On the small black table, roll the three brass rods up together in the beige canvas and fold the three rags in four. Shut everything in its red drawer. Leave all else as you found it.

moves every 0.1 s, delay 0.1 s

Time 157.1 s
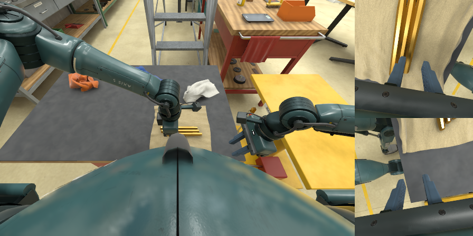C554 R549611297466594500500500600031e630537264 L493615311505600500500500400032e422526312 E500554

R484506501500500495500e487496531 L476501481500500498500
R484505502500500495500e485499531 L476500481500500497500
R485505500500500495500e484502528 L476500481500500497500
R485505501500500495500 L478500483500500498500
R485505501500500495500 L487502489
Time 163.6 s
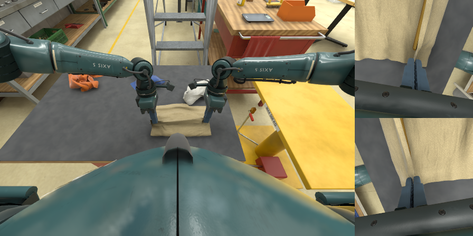C554 R530615328488595472500528596002e596539305 L478615327511595472500471404002e412532308 E500554

R501513506496500500500 L500514505496500500500
R501513503497500500500 L500513503497500500500
R500509501 L499508501
hold
L499501500500500501500
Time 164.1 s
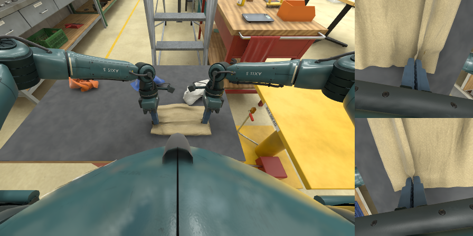C554 R530621331488593466500534594002e592543306 L478621329511594466500466406002e415537310 E500554

hold
R501500500499500500500
hold
R500500500
R500500501500500500526 L500500500500500500526
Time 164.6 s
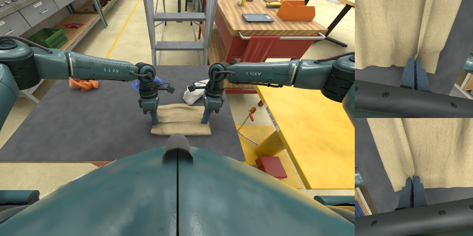C554 R530621331488593466500534594002e592543307 L478621329510594466500466406002e416537310 E500554

R500499502 L500500501
R500498502 L500499502
R499498502 L501498502
R500498502 L501497503
R500498502 L500498503
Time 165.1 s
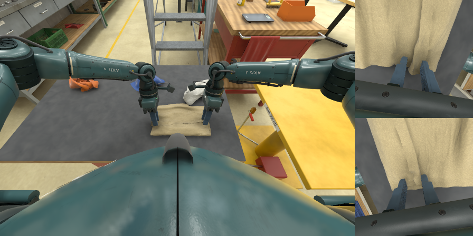C554 R530621332488593466500534594028e592543307 L478620330510594466500466406028e416537310 E500554

R500497503 L500497503
R500493505 L500493504
R500487506 L500488506
R500485507 L500486507
R500486508501500500500 L500487508500500500503
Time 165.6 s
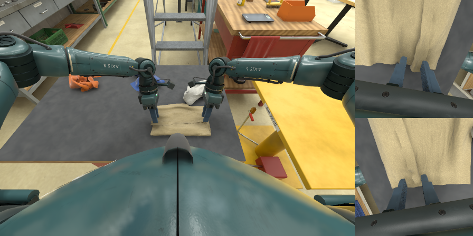C554 R530617334488593466500534594028e591542307 L478617332510594466500466406028e416536310 E500554

R500492511504500500500 L500493511503500500500
R500499514507500500500 L501500514507500500500
R500503516509500500500 L501503517509500500500e502492500
R500503517510500500500 L500503517510500500500e501492500
R500503516509500500500 L500502517510500500500e500496500
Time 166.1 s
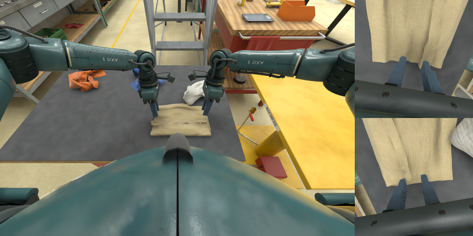C554 R530614340488596475500526597028e591539307 L478614339510596474500474403031e417533310 E500554

R500503516509500500500 L500503516509500500500
R500504516510500500500 L501503516509500500500
R500503516510501500500 L501503516510500500500
R500503516509501500500 L501503516510500500500
R500503515508500500500 L500502515508500500500
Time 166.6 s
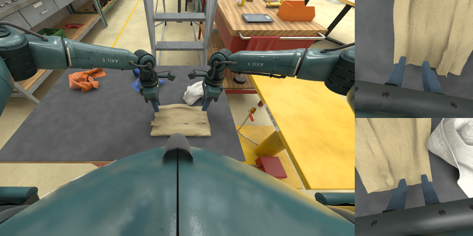C554 R530616349488599492500508600028e591539307 L479616347511599492500492400031e417532311 E500554

R500502509505500500500 L500501510505500500500
R500501503502500500500
hold
hold
R500505500 L499505500
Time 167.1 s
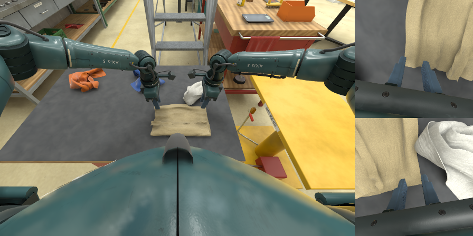C554 R530617353488599500500500600028e591539307 L479617352511599500500500400031e418532311 E500554

R500510500 L499510501
R500513500 L499513501
R500512500 L499512501
R500510500 L499509501
R500507500 L500506500
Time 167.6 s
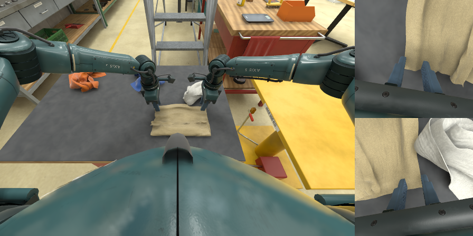C554 R530622353488599500500500600028e590542307 L478622352511599500500500400031e418535311 E500554

R500505500 L500505500
R500504500 L500505500
R500503500
L500502500500500500497
L500502500500500500496
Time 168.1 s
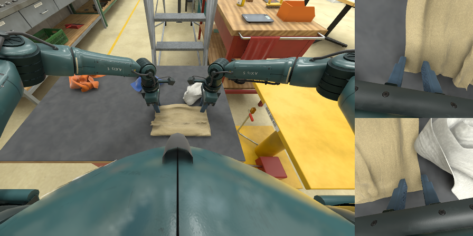C554 R530624354488599500500500600028e590543308 L478624352511599500500500400031e419536311 E500554

hold
L500502500500500500503
hold
hold
hold
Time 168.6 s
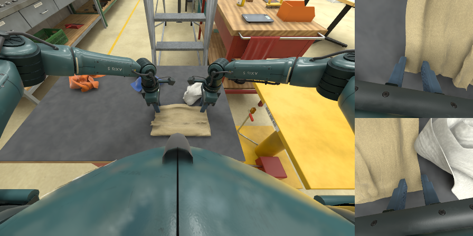C554 R530624353488599500500500600028e590543308 L478624352511599500500500400030e419536311 E500554

R500502499500500500495 L500502499500500500492
R500502497 L500502498
R500502496500500500492 L499502497500500500492
R500502496500500500492 L499502497500500500492
R500502497500500500492 L499502497
R500502497499500500494 L500502497500500500494
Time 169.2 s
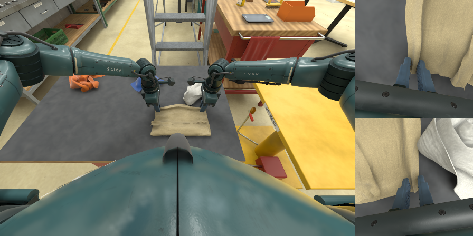C554 R530624352488599501500499600015e591543307 L478624351511599500500500400014e418536311 E500554

R501502496499500500495 L500502496
R501502496 L499502497500500500497
R501502496500500500497 L499502496
R500502496 L499503496500500500497
hold
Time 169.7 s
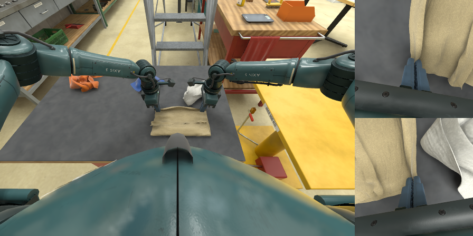C554 R530624350488599500500500600002e592543307 L478624349511599500500500400002e417535311 E500554

hold
hold
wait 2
R501493499500500500500 L499494498500500500500
R501485498501500500500 L500485497501500500500
R500481496502500500500 L500480496502500500500
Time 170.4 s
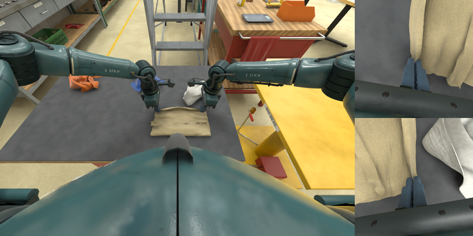C554 R530623350488599500500500600002e592542306 L478623349511599500500500400002e417534310 E500554

R500482494502500500500 L500481494502500500500
R500484493502500500500e507486497 L500483493502500500500
R500485491502500500500 L500484491502500500500e494484496
R500485488502500500500 L500484488502500500500
R500486487502500500500 L500486486502500500500
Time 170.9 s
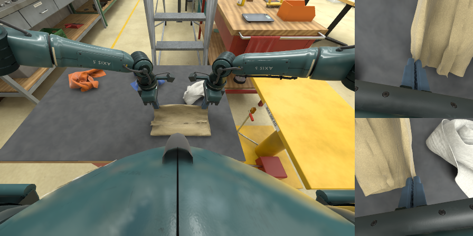C554 R530614346488599505500495600002e596535305 L478613345511599505500505400002e413527308 E500554

R500488486502500499500 L500488485502500500500
R500489485502500499500 L501488484502500500500
R500490482502500500500 L501489483502500500500
R501491482502500500500 L500491482502500500500
R501493481502500500500 L500493481502500500500
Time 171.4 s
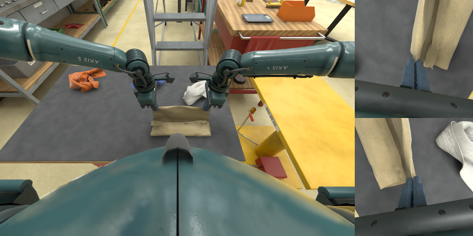C554 R530607337488599509500491600002e602530301 L478606336511599509500509400002e408520305 E500554

R500495480 L500494479502500500500
R500496480502500500500 L500496479
R500498480502500500500 L500498479502500500500
R500500479502500500500 L500500478502500500500
R500501479502500500500 L501501479502500500500e500494498
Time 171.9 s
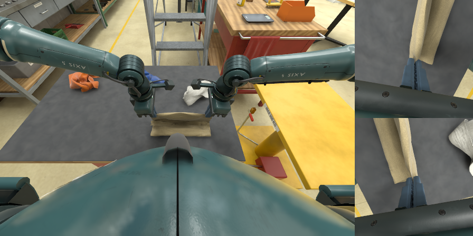C554 R530604328488598513500487599002e605529298 L478603326511599513500513401002e406517303 E500554

R500502480502500500500 L500502479
R500504480502500500500 L501504479502500500500
R500506480 L500506480502500500500
R500507482502500500500 L500508481502500500500
R500509483 L500509482502500500500
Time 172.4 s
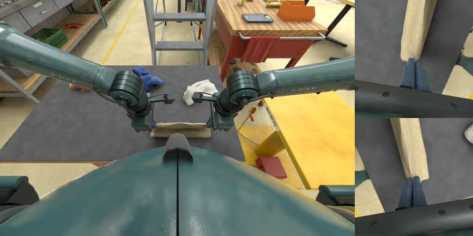C554 R530606316488598517500483599002e608530296 L478605314511598517500517401002e406516303 E500554

R500510484502500500500 L500510483502500500500
R500511485502500500500 L500512485502500500500
R500512487502500500500e498505502 L501513486502500500500
R500514488502500499500 L500514487502500500500
R500514489502499500500 L500514489502501500500
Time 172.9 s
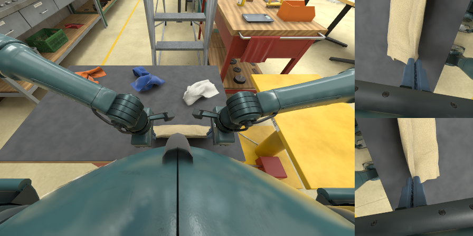C554 R530611308488597520500479598002e608534296 L478611305511597520501521402002e407521305 E500554

R500515492502500500500 L500515491502501500500e508511505
R501515494503500500500 L500516493503500501500
R500515496 L500516496
R500515497502500500500 L500516498502500500500
R500510498 L500510499
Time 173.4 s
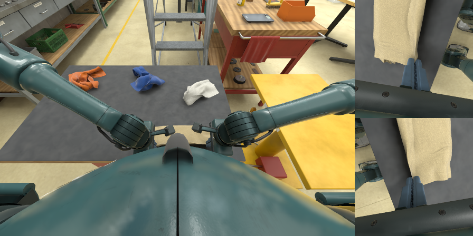C554 R530619304488596525500475597002e607540297 L478619301510596524500525403002e411528308 E500554

hold
hold
hold
hold
R500500500500500500524 L500500500500500500524
R500499500 L500500499
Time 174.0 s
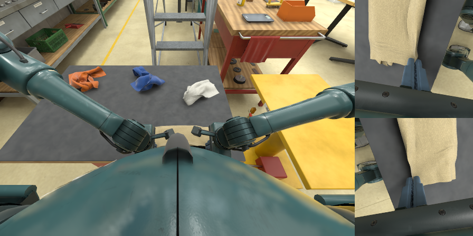C554 R530622303488596526500474597002e606542297 L478621301511596525500526403002e411530308 E500554

hold
hold
hold
hold
L500499500
R500500499
